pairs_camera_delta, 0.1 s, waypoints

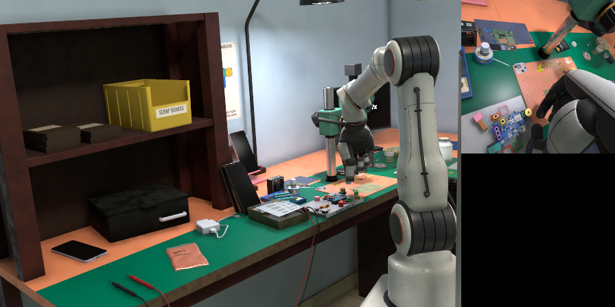R 368 97 1733, 4 100 -1, 21 0 98, 3, tips 24 49 154, 25 85 157, 9 61 104, -14 57 93, -31 57 81. Camera 560, -8 -97 -22

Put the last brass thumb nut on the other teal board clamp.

position x=+10 y=+2 z=-12 rotation rx=-2.3 ry=-27.7 rz=-5.7 grip=+1 thumb thumb_x=+0 thumb_y=+0 thumb_z=+0 index index_x=+0 index_y=+0 index_z=+0 middle middle_x=+0 middle_y=+0 middle_z=+2 ring ring_x=+0 ring_y=+0 ring_z=-1 little little_x=+1 little_y=-1 little_z=+2
